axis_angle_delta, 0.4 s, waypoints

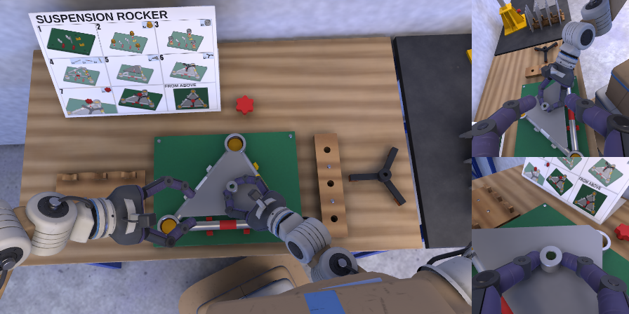R 359 -75 147, 76 30 -57, 36 -93 0, 19, tips 0 -17 146, 0 18 146. L 316 33 383, -15 -76 -63, -89 39 -26, 32, tips 0 25 146, 0 -24 147. Base. Camera 157 18 1159, 25 -12 -96, -44 -90 0

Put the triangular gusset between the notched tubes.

right position: -0.1 -0.1 -2.2; rotation: 0.79 -0.61 -0.02 2.4; gripper: 0.4; thumb: 0.0 1.9 -0.8; index: 0.0 -2.6 -1.2
left position: 0.0 0.0 0.0; gripper: 3.2; thumb: 0.0 0.0 0.0; index: 0.0 -0.1 0.0
base: 0.0 0.0 0.0
